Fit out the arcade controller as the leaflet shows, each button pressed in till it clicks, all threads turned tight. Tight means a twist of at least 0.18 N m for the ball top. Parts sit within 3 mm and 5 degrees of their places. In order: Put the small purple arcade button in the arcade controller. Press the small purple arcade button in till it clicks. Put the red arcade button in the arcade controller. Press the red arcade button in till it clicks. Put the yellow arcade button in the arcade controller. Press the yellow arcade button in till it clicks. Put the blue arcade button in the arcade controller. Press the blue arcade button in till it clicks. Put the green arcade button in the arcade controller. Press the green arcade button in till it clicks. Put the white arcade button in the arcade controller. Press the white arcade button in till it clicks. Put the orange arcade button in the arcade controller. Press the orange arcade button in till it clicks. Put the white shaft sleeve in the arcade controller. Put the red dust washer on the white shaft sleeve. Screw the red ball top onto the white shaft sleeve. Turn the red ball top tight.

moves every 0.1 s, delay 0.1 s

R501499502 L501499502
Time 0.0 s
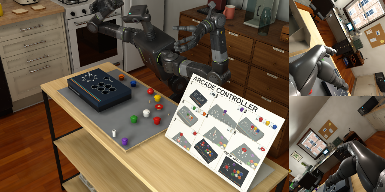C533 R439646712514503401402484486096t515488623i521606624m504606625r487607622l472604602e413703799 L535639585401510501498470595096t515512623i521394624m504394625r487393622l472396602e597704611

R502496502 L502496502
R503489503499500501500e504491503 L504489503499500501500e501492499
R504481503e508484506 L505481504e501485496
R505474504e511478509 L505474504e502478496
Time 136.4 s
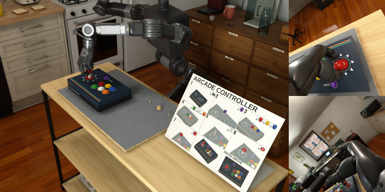C533 R439614712514503401402484486096t515488623i521606624m504606625r487607622l472604602e427674808 L428701622527593526565463566026t514475624i524433625m506435625r490458556l478459551e510644615

L499499505501556501500t503475492i498514496m500511495e498515494
L499498506500555501500r500499500e495512498
L500498507500555500500t504475492e492513502
L501498507500556500500e488513503
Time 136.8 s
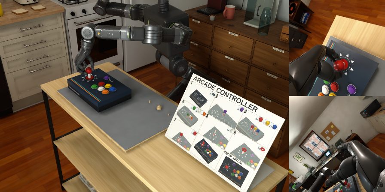C533 R439614712514503401402484486096t515488623i521606624m504606625r487607622l472604602e427674808 L427702622537593499593463500025t515475624i524433625m506436625r490457556l478459551e509650614

L502498507501556500500e488514504
L503498507501556500500e486511507
L504498507501545499500
L504498506501523499500t499476492m500509496
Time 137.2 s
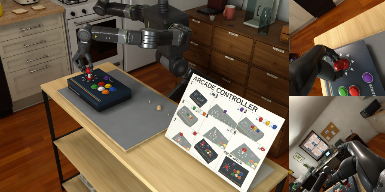C533 R438614712514503401402484486096t515488623i521606624m504606625r487607622l472604602e427673808 L426702622526593473566463435025t518475624i524432625m506437625r490457556l478459551e504654616

hold
hold
L503498503500516499500t497476493
L503498503500530499500
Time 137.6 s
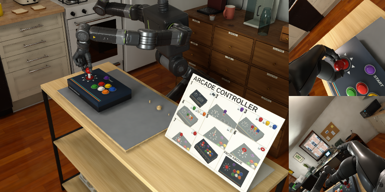C533 R438614712514503401402484486096t515488623i521606624m504606625r487607622l472604602e427673808 L426702622522593470558463427025t519474624i523432626m506437625r490457556l478459551e503655616

L503498503500538499500t495476493
L504498502500535499500
L504498502501523499500
L504498502501510499500t492477492i499516495m500507497
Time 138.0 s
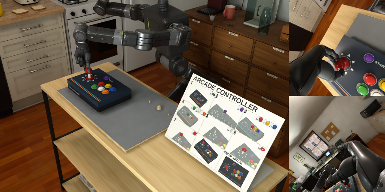C533 R438614712514503401402484486096t515488623i521606624m504606625r487607622l472604602e427674808 L426702622506593463518462409024t521473624i523431626m506438625r490457556l478459551e499657619

hold
Lt490478492
hold
L504498501t495489497i500509498m500503498
L504497501t501500500i500500501m500499500
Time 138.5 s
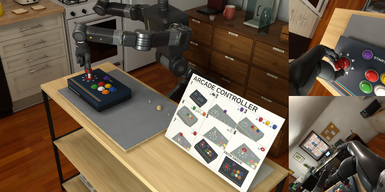C533 R438614712514503401402484486096t515488623i521606624m504606625r487607622l472604602e427674808 L426702622505593463515463408024t520473624i523431625m506438625r490457556l478459551e499657619

L504496501t501501500i500499500
L504495501t500501500i500499500m500498500
L504490501t500502500i500499499m500498499
L504481501t500503500i500498499m500498499e498489506
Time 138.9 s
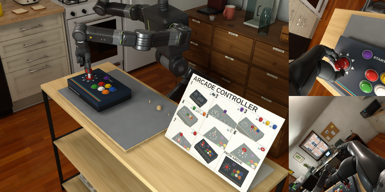C533 R438614712514503401402484486096t515488623i521606624m504606625r487607622l472604602e427674808 L426701622505593463514463408029t521475624i523428626m505435626r490457556l478459551e499657620

L508469503t498508500i500493499m501490499r500502503l500500502e501483505
L516462506t496512500i500487499m501483499r500503504l500501503e508481499
L526461510t495516500i500484500m501479500r500502506l501502506e518481491
L534465513t496514500i500487500m500485500e527483485
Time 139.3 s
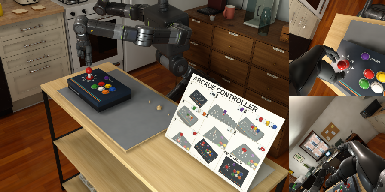C533 R439614712514503401402484486096t515488623i521606624m504606625r487607622l472604602e427674808 L430689624505593463513463408051t519485625i524417625m506420625r490459559l478459553e503650619

L536471514i500495500m500493500l500500503e528486484
L534481513m500498500r500500502l500500502e525491486
L524488510i500501500r500500502l500500502
L512495505500500499500r500500502
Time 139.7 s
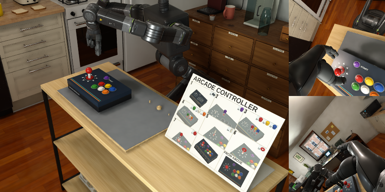C533 R439614712514503401402484486096t515488623i521606624m504606625r487607622l472604602e427674808 L444678630505593463513463408072t516496624i524409625m506410625r490460563l478460558e514645613

Lr500500502
hold
hold
hold
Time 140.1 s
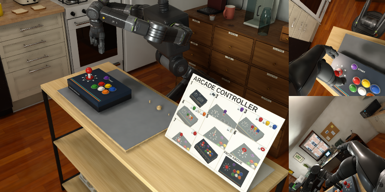C533 R438614712514503401402484486096t515488623i521606624m504606625r487607622l472604602e427674808 L445678631506593463513463408072t515496624i524410625m506410625r490460566l478460559e514645613

hold
hold
hold
hold
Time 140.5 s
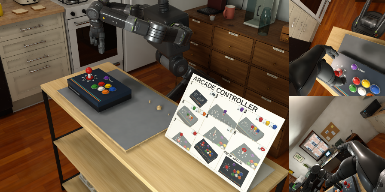C533 R439614712514503401402484486096t515488623i521606624m504606625r487607622l472604602e427674808 L445678631506593463513463408072t515496624i524410625m506410625r490460566l478460559e514645613

hold
hold
hold
hold
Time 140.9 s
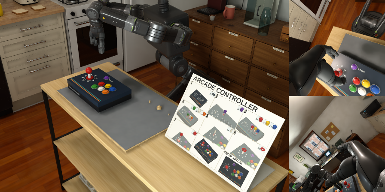C533 R438614712514503401402484486096t515488623i521606624m504606625r487607622l472604602e427674808 L445678631506593463513463408072t515496624i524410625m506410625r490460566l478460559e514645613

done
